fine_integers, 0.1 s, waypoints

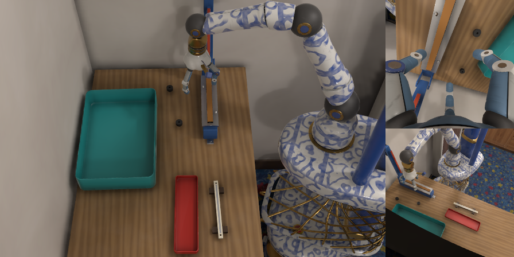R 551 26 152, 1 0 -100, 97 22 1, 99, tips 0 -58 147, 50 29 147, -50 29 147. Camera 159 1132 1448, 21 -56 -80, -94 -33 -2
55097,2569,15236,19524,24470,140,9941,0,-5782,14660,4981,2896,14674,-5005,2866,14684

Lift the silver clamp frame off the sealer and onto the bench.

51105,4028,9163,18704,25198,70,9972,0,-5855,14651,4988,2881,14664,-4982,2898,14680
